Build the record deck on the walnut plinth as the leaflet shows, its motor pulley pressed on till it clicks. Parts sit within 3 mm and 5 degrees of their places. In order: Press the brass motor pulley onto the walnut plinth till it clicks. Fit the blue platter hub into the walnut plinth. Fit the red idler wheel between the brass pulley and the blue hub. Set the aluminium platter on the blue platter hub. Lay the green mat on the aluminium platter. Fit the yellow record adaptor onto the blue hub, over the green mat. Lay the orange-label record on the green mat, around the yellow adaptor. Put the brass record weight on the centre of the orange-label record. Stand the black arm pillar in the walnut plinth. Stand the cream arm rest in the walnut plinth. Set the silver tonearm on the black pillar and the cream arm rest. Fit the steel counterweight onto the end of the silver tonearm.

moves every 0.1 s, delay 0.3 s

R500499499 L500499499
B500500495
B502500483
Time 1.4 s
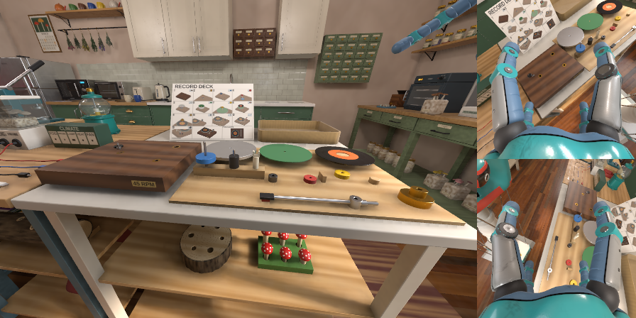C523 R554476306414550507532542585126t500427623i572500623m500572623r428500623e618496250 L404472315551554567585457470126t500573623i573500623m500427623r427500623e360512261 E515523

B504500465
L501499501 B504499449
R501499500 B505498438
R501499499 B506496435
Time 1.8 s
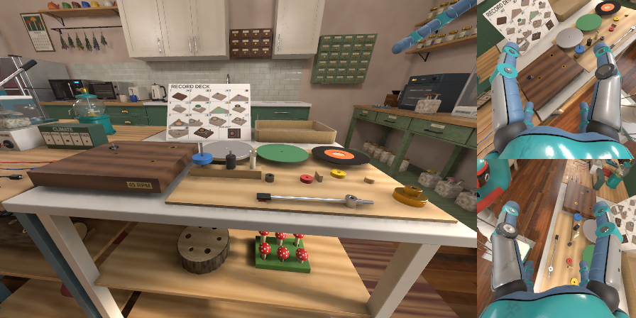C523 R554476306414550507532541585126t500427623i572500623m500572623r428500623e618496250 L404472315551553567585457470126t500573623i573500623m500427623r427500623e360512261 E515523

R501499500 B506495437
B506493444
B505491455
B504489471
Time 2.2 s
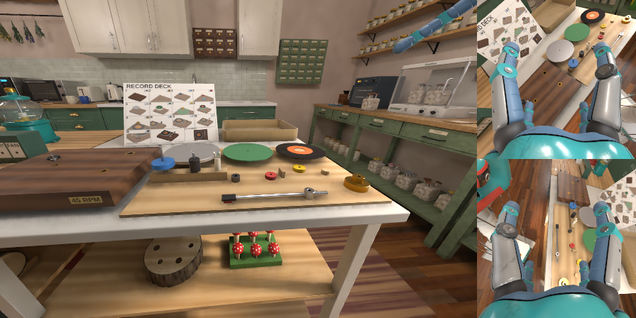C523 R554476306414550507532542585126t500427623i572500623m500572623r428500623e618496249 L404472315551554567585457470126t500573623i573500623m500427623r427500623e360512261 E515523

B502488485
R498498499 L498498497
hold
hold
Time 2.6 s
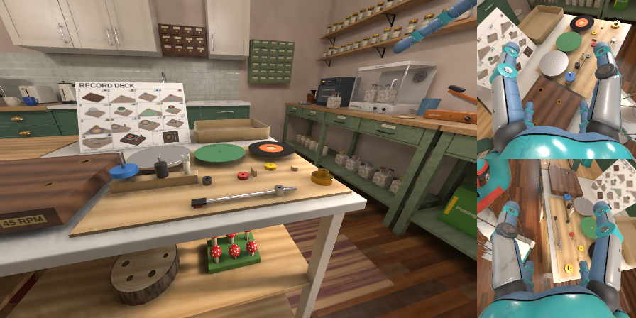C523 R554476306414550507532542585126t500427623i572500623m500572623r428500623e618496249 L404472315551554567585457470126t500573623i573500623m500427623r427500623e360512260 E515523

B500500500
E510500
E536500
E568500
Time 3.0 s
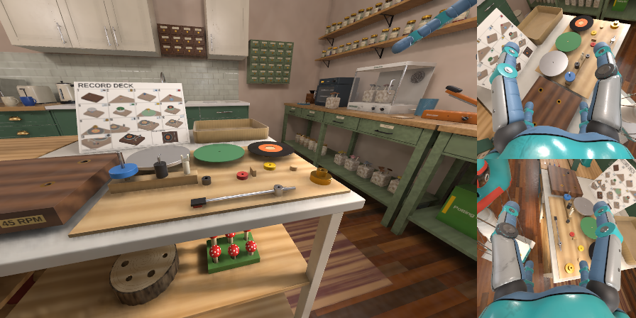C523 R554476306414550507532542585126t500427623i572500623m500572623r428500623e618496249 L404472315551554567585457470126t500573623i573500623m500427623r427500623e360512261 E515523

R500500502 L500499501 E594500
E601500
E587500
E556500
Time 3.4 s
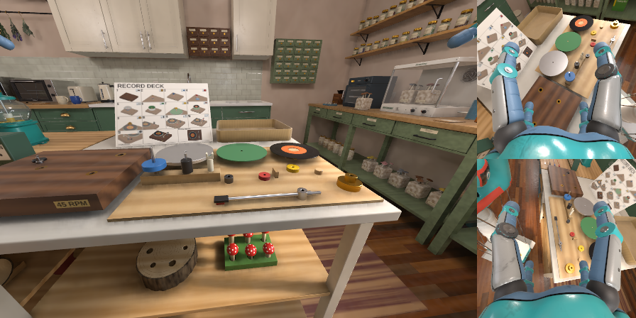C523 R567476295417550522546542578126t500427623i572500623m500572623r428500623e620496227 L421472330562554557578457455126t500573623i573500623m500427623r427500623e368512284 E525523

hold
hold
L499499499
hold
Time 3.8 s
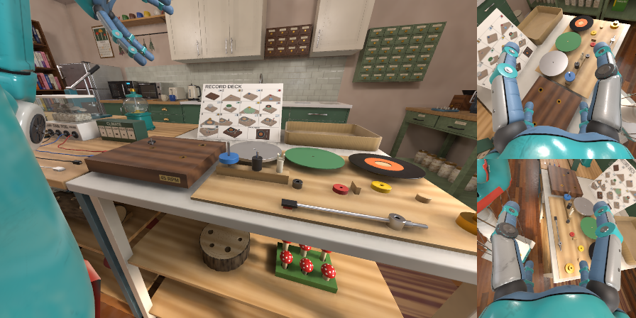C523 R585476267429550550570542558126t500427623i572500623m500572623r428500623e612496186 L460472350578554532558457431126t500573623i573500623m500427623r427500623e395512325 E545523

hold
hold
R501505497500502500500
R502512495501504501500
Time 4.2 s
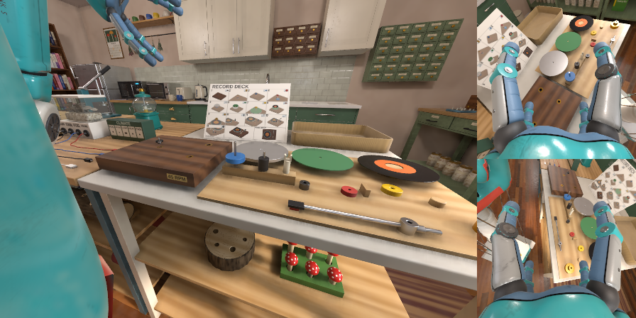C523 R586476265430550551571542556126t500427623i572500623m500572623r428500623e612496183 L462472350579554531557457430126t500573623i573500623m500427623r427500623e397512327 E547523

R504521491502506502500
R507528489502508503500
R509537486502510504500 L500499500
R510544484502512506500
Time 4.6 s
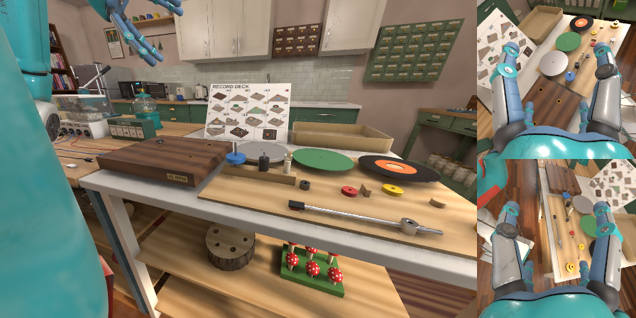C523 R587480264432549554573542554126t500427623i572500623m500572623r428500623e611498181 L462472350579554531557457430126t500573623i573500623m500427623r427500623e397512327 E547523

R510547483503513507500 L500498499
R511548483504513507500
R511549483504512507500
R511549483504511508500
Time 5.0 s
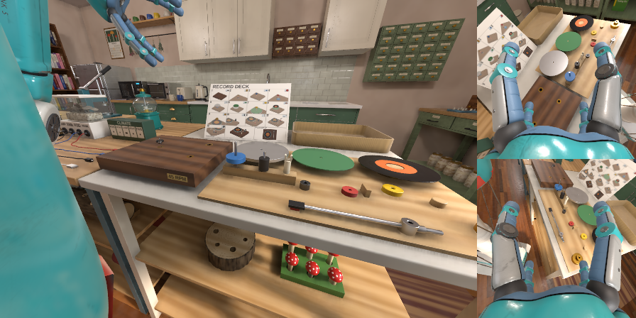C523 R592501257440541569578547541126t500427623i572500623m500572623r428500623e603516162 L463472350579554531557457430126t500573623i573500623m500427623r427500623e397512327 E547523

R511549483505511509500
R511549484506511510500
R511549484506510510500
R511549484506509510500
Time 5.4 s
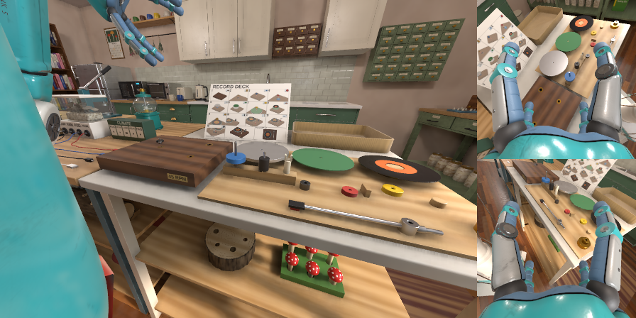C523 R597523250449528581578554531126t500427623i572500623m500572623r428500623e589530148 L463472350579554531557457430126t500573623i573500623m500427623r427500623e397512327 E547523

R510549485506509510500
R509547487506508511500
R507541489506506510500
R505534492505504507500
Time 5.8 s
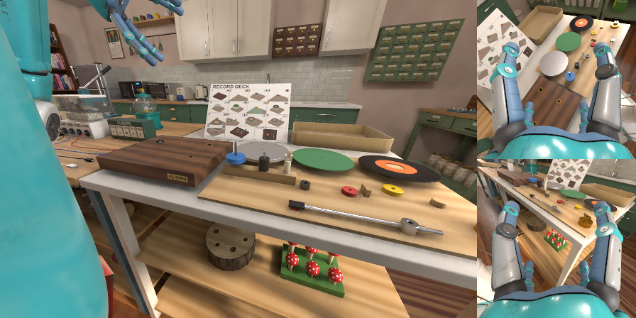C523 R602544243458513590573563526126t500427623i572500623m500572623r428500623e573541144 L463472350579554531557457430126t500573623i573500623m500427623r427500623e397512327 E547523

R503525495503503505500
R501516498502503504500
R500508499
hold
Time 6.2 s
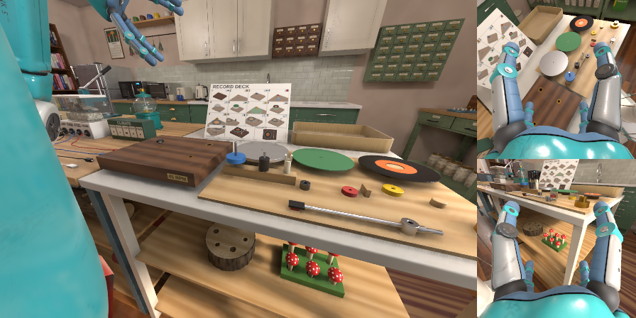C523 R604559240463501593568569526126t500427623i572500623m500572623r428500623e567545147 L463472350579554531557457430126t500573623i573500623m500427623r427500623e397512327 E547523

hold
R500498500
hold
hold
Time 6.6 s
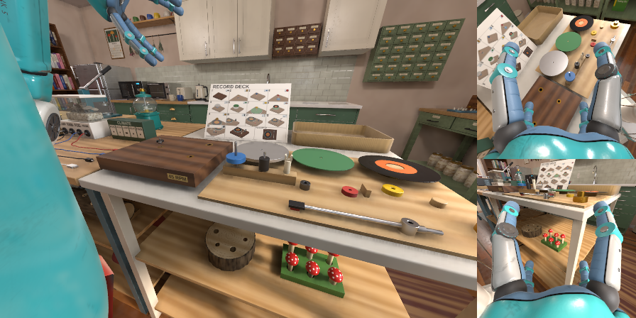C523 R604562240465499594566570525126t500427623i572500623m500572623r428500623e565546148 L463472350579554531557457430126t500573623i573500623m500427623r427500623e397512327 E547523

R500498500
R500497500
hold
hold
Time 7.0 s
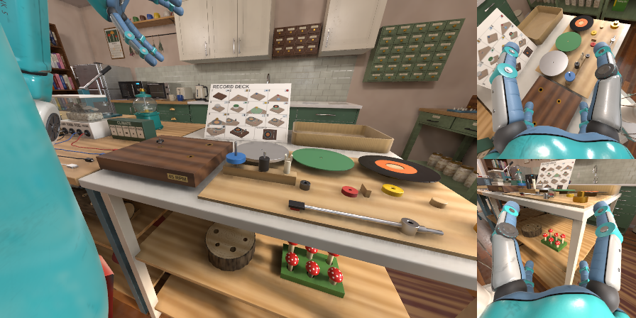C523 R605562240465499594566570525126t500427623i572500623m500572623r428500623e565546148 L463472350579554531557457430126t500573623i573500623m500427623r427500623e397512327 E547523

hold
R500497500 L502502500499499502500t500492500i491500500m500509500r509500500e495497498
R500494500500499500500 L505505500498499504500t500488500i488500500m500512500r512500500e492492498
R502491502 L508507500498498507500t500489500i489500500m500511500r511500500e492487501
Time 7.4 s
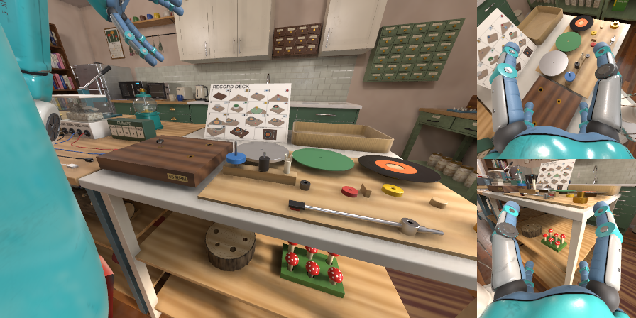C523 R605562240465499594566570525126t500427623i572500623m500572623r428500623e565546148 L463472350579554531557457430126t500573623i573500623m500427623r427500623e397512327 E547523

R504490504499499500500 L511509501497497510500t500491499i489500499m500510499r510500499
R506490506 L515511501496497512500t500494500i489500500m500511500r511500500
R507490509499499500500 L517514501495496514500t500495500i489500500m500511500r511500500
R510490511499498499500 L518516501495495515500t500495500i488500500m500512500r512500500
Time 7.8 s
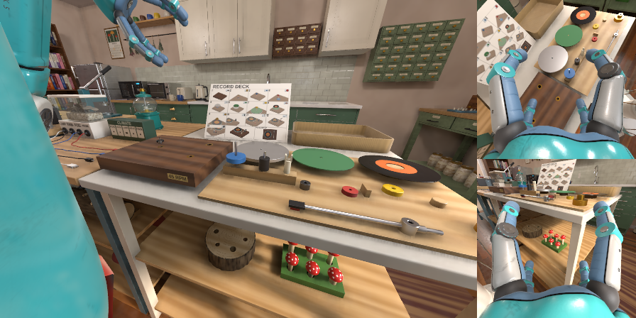C523 R606559241464500593566571525126t500427623i572500623m500572623r428500623e567545148 L466476351571563531563461433105t500559623i559500623m500441623r441500623e394506328 E547523

R512490513 L520518502495495516500t500493500i488500500m500512500r512500500
R514490515499499500500 L525521502496494516500t500492500i488500500m500512500r512500500
R514491516498498500500 L527525502496493514500t500491500i495500500m500505500r505500500
R513493515498498499500 L528528502498494508500t500491500i495500500m500505500r505500500
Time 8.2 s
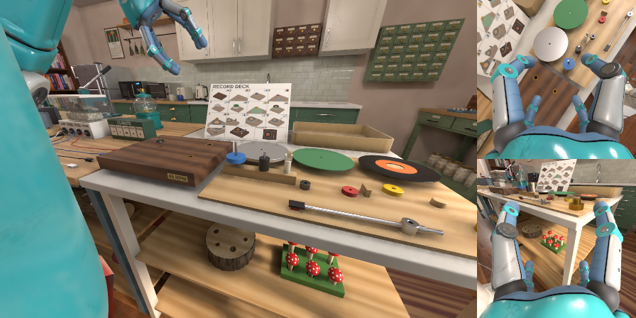C523 R610555245462502593566570526126t500427623i572500623m500572623r428500623e573543152 L474484351553579530575473440084t500552623i545500623m500455623r455500623e393491333 E547523

R511494513 L529529502499494502500t500491500
R510495512499499500500 L531530501500494500500t500496499i491500498m500509498r509500498e521494516
R510495511499498500500 L533531502500494499500t500485496i475500492m500525492r525500492e533518521
R510496511 L533530502500494500500t500495499i495500499m500506499r506500499e538527521
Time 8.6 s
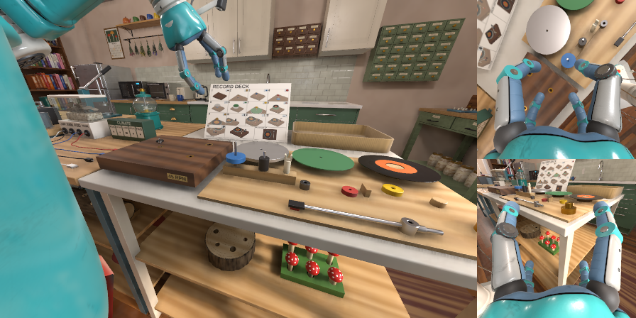C523 R615552251460504592566571526126t500427623i572500623m500572623r428500623e578541157 L484495352538587532584482448068t500542623i538500623m500461623r461500623e396476337 E547523

R508496509499499499500 L527526501500495503500t500501501i508500502m500492502r492500502e538526517
R505496506 L520518499500496504500
R504498504 L515513499499497504500t500503501
R503498503 L509507500
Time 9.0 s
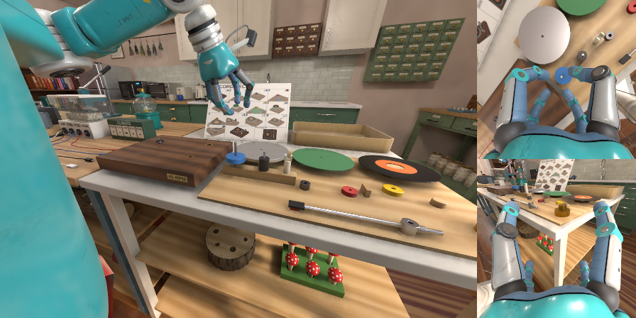C523 R620552256458506591566571526126t500427623i572500623m500572623r428500623e585537165 L499510354533587536589484458048t500534622i528500621m500472621r472500621e413483346 E547523

L502502500500499501500
hold
L499498499
hold
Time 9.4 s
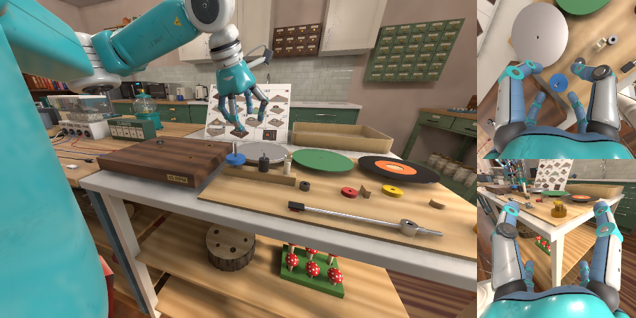C523 R621551258458506590566571526126t500427623i572500623m500572623r428500623e586536167 L503515354528589536591487461060t500537623i536500623m500463623r463500623e421487348 E547523

R499498500
hold
L499498499
hold
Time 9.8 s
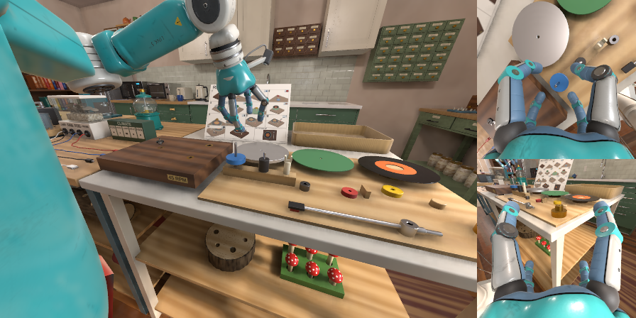C523 R621551258458506590566571526126t500427623i572500623m500572623r428500623e586536167 L503515354528589536591487461060t500537623i536500623m500463623r463500623e421487348 E547523

hold
L498500505499498497500
L496502512498495495500
L493505519498492492500
L491507526497489490500
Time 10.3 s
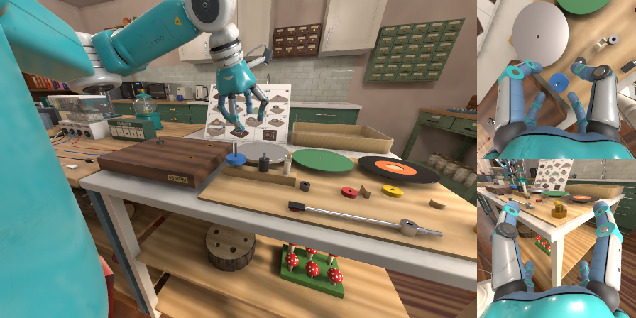C523 R621551258458506590566571526126t500427623i572500623m500572623r428500623e586536167 L503515354528589536591487462060t500537623i536500623m500463623r463500623e421487348 E547523

L489510533496486489500
L488512539496483488500
L487513543496481489500
L486514545497479492500
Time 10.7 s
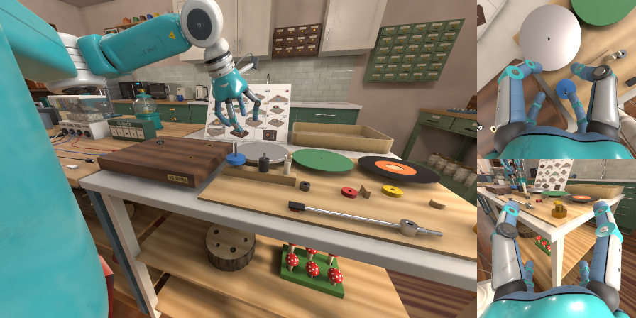C523 R621551258458506590566571526126t500427623i572500623m500572623r428500623e586537167 L500517364534586537593474475060t500537623i536500623m500463623r463500623e413488345 E547523

L487514545497479493500
L487514545496480492500
L487513544494482487500
L486512542492484482500
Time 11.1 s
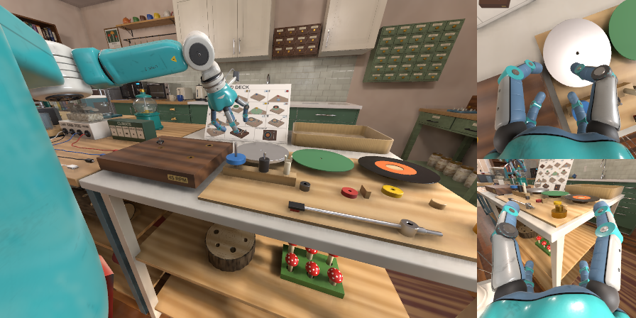C523 R621551258458506590566571526126t500427623i572500623m500572623r428500623e586536167 L494525386535583543590458509060t500537623i537500623m500463623r463500623e408492342 E547523

L487512539491487478500
L488511537490489476500
L489511534489491476500e507525495
L489511532489493476500
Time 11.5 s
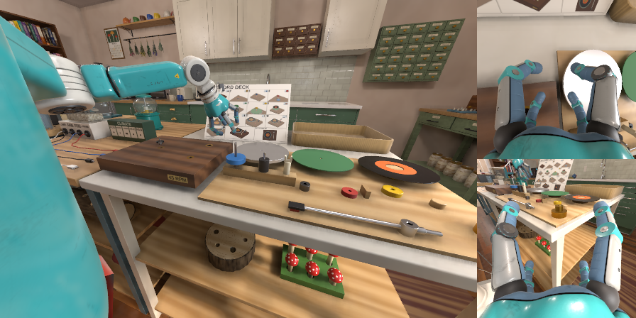C523 R621551258458506590566571526126t500427623i572500623m500572623r428500623e586536167 L489531405545579542572440535060t500537623i537500623m500463623r463500623e408499340 E547523

L490510530489495477500
L491508528489496478500
L493509523490496481500
L494508519492497485500
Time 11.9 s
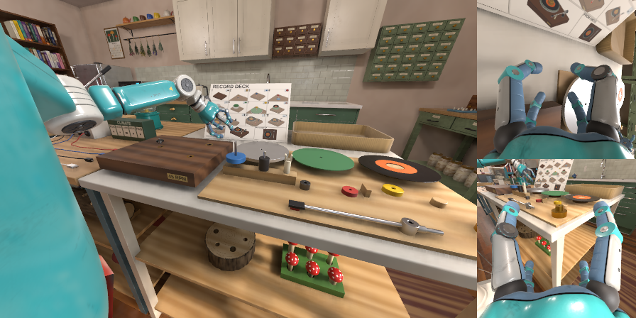C523 R621550258458506590566571526126t500427623i572500623m500572623r428500623e586536166 L485534418564568536546428552060t500537623i537500623m500463623r463500623e411506338 E547523

L495507513494498489500
L497506508495499493500
L498503504497499497500
hold
